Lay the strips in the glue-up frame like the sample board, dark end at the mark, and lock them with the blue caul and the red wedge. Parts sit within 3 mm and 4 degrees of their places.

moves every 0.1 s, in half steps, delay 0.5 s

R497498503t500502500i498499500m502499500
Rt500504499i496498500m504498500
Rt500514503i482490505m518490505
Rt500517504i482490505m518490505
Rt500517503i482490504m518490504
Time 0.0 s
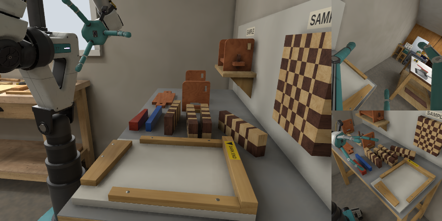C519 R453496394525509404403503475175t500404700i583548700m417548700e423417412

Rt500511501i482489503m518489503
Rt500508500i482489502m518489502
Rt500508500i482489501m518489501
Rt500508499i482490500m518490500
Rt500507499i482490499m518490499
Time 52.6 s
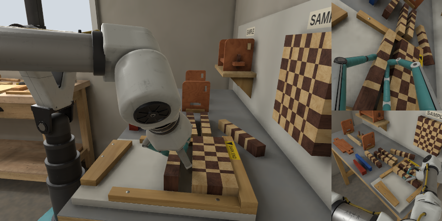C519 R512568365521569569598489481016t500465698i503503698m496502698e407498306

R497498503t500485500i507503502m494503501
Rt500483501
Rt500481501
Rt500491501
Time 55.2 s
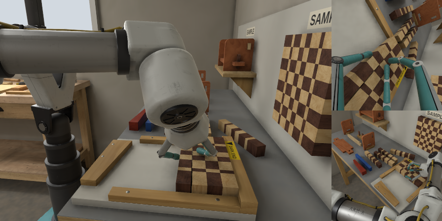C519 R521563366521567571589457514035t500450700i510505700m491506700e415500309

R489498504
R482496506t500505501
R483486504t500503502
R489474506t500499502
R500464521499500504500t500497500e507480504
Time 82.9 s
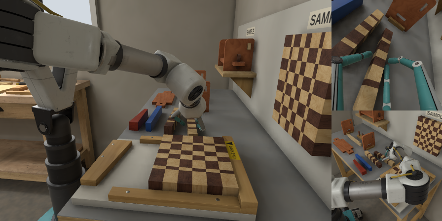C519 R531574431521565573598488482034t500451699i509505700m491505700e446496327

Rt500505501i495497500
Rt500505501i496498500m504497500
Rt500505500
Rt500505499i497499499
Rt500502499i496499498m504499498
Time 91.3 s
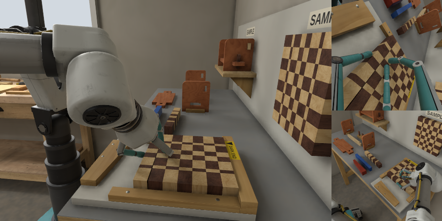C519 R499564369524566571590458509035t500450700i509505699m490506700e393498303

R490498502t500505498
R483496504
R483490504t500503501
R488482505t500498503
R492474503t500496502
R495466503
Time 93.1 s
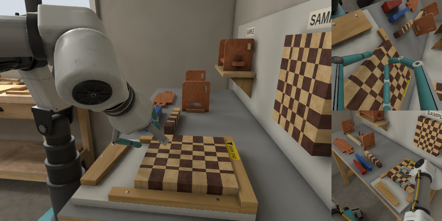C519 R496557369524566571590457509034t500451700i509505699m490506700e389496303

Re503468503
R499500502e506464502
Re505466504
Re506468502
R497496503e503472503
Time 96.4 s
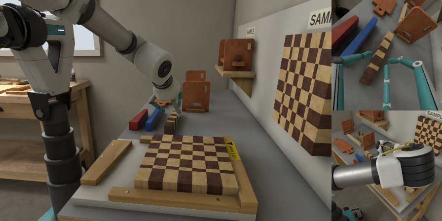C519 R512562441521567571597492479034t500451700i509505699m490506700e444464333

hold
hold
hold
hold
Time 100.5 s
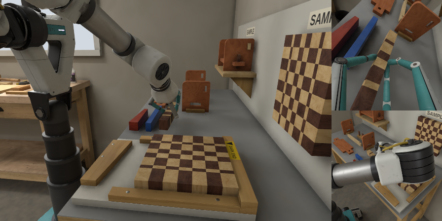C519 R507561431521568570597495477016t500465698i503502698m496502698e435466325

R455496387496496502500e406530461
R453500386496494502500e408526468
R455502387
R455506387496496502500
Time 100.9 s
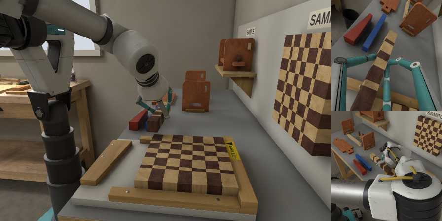C519 R499556411519570569598494479016t500465698i503502698m496502698e416470312

R457508391496496502500
R459510401496496502500e438522489
R469508423e457510495
R479504448497498500500e471508496
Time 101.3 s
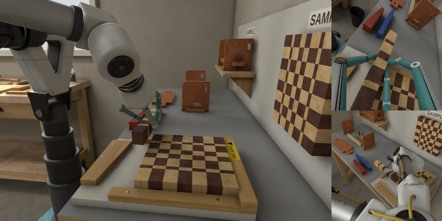C519 R491556389517571569598495482016t500465698i503502698m496502698e399475306

R488500477e489506498
R494498492
hold
hold
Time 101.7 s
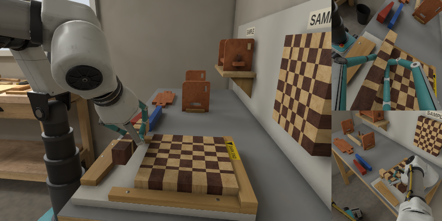C519 R483558371515572568598495483016t500465698i503502698m496502698e386479304

hold
R498510506497498500500
R498522509496498502500
R496530507
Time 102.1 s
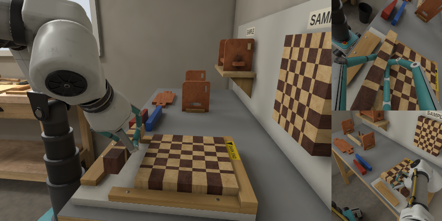C519 R482559367515573567599494484016t500465698i503502698m496502698e384480304

R499528504
R499522507
R500516513
R500514513504500498500
R498516506510500498500
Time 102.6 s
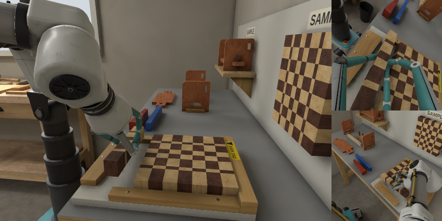C519 R482562368514574566599495485016t500465698i503502698m496502698e386480304

R498518499513500498500
R498518496513500498500
hold
hold
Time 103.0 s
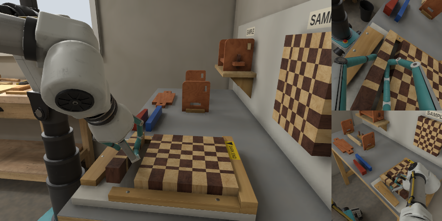C519 R482567369514573567599495485016t500465698i503502698m496502698e388481304

hold
hold
R499500502t500492500i506503502m494503502
R497500503500500500500t500488500
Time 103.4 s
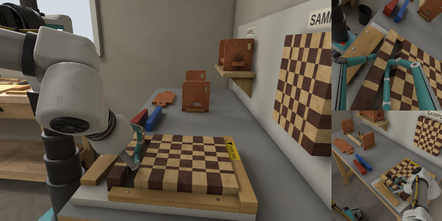C519 R482570368515568572599495485015t500465698i503502698m496502698e388484304

R497500503t500486500
Rt500495500
Rt500503501
Rt500509501i501500500
Rt500507501
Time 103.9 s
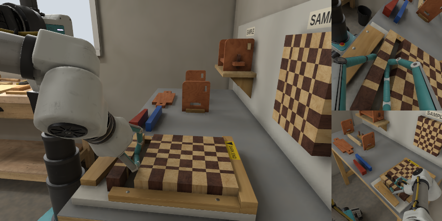C519 R482570368515568572599495485025t500459698i506504699m493504699e388484304

Rt500501500
Rt500497500
Rt500497500
hold
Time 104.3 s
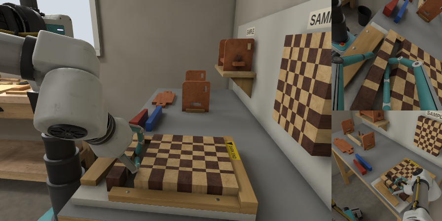C519 R482570368515568572599495485029t500458699i509505700m491505700e388484304

Rt500499500
hold
R499494504498496496500
R499482510495474472500
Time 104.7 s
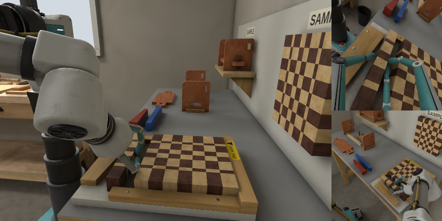C519 R482570368515568572599495485029t500458699i509505700m491505700e388484304

R498470517489448446500e493500499
R496464523486432427500m500502500e492498501
R498468524485430426500m500505500
R511478518489450448500m500505500
R525490508495474475500m500501500
R536494502m500498500
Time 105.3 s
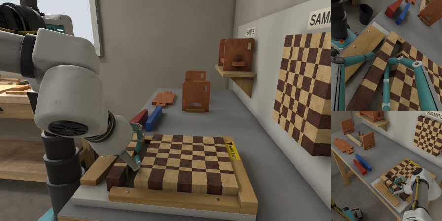C519 R482568370515568572598480499029t500458699i509505700m491503700e387484304

R535498499t500501500
R527498499
R516498500t500502500
R507496501
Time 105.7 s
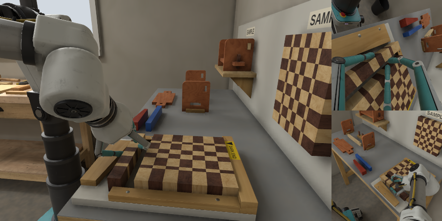C519 R483564372514568572580450532031t500457699i509505700m491508700e388484304

hold
hold
R500498503
hold
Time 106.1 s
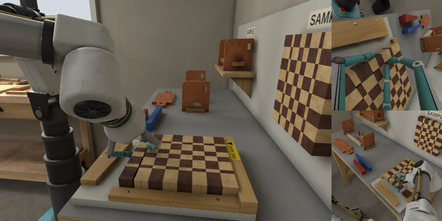C519 R489564372514568572580449532030t500458700i509505700m491506700e394483305

hold
R490498505t500503500
R482496506t500503499
R480486504t500503499
R486476507t500499500
R493466523500504503500
R498464546500508506500t500498501
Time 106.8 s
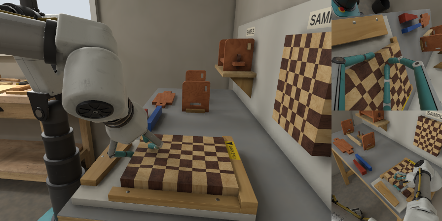C519 R489564372514568572580449532030t500457700i509505700m491506700e394483304

R501474575502514510500e511486502
R504488599504520514500t500499500e524482505
R507500617507524517500e542484507
R508504623506526518500e549482511
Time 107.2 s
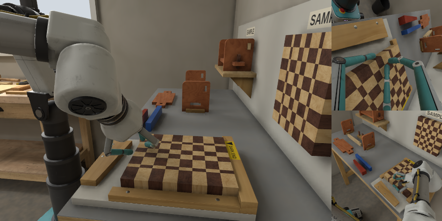C519 R487561372514568572580449532029t500459699i509505700m491506700e390483304

R508506626506526518500e556478514
R508506626505526515500e565474519
R508506626505526515500e574464527
R506506624507526517500e588454539
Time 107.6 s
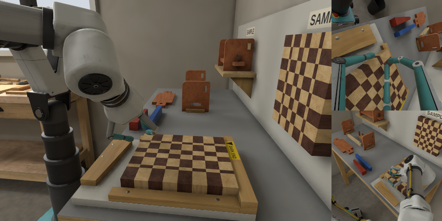C519 R488558386516568572586455523030t500458700i509505700m491506700e395480305

R507506617507524517500e587454543
R507504609505524515500e575484536
R502506608505522515500e558546518
R501504612507524514500
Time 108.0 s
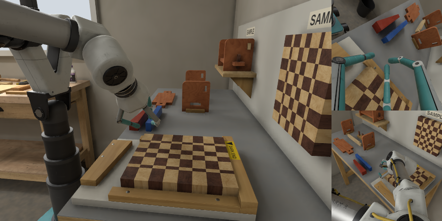C519 R490559408520567571593464507030t500458700i510505700m491506700e408474309

R504504615508526515500
R508504613508526515500
R510502601508524512500
R508502576506518508500
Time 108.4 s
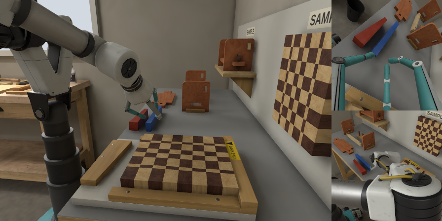C519 R492561428524568570596474493030t500458700i510505700m491506700e424470316

R503500548505512504500
hold
hold
hold
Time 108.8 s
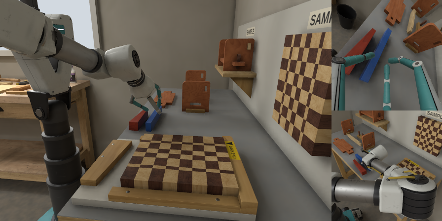C519 R493562448526568569596484478030t500458700i510505700m491506700e435489322

hold
hold
R497514503
R497530503
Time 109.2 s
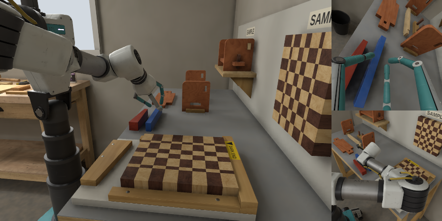C519 R494562456529567568595488471030t500458700i510505700m491506700e438496324

R497546503500498500500
R499550502
R500546503
R499534504
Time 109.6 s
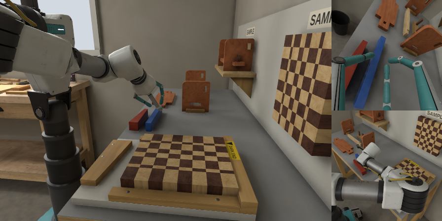C519 R494562456529567568595488471030t500458700i510505700m491506700e438496324

R497518503
R499506502
hold
hold
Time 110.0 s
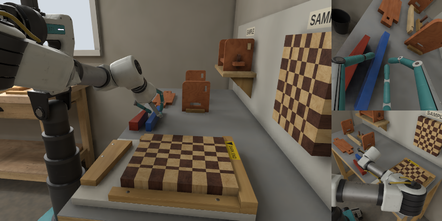C519 R494571456529567569595488472030t500458700i510505700m491506700e438503325

hold
hold
Rt500505500i495497500m504497500
hold
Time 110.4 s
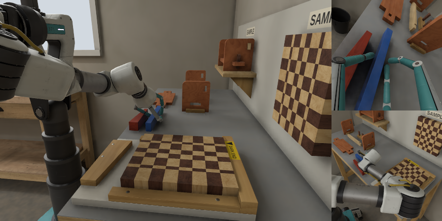C519 R494574456529567569595488472030t500458700i510505700m491506700e437505325

Rt500505500i495497500m505497500
Rt500501500i498499499m502499499
Rt500509498i488494495m511494495
Rt500520495i476487488m524487488
Rt500529491i465481479m535481479
Rt500527492i464481478m536481478
Rt500527492i463481477m537481478
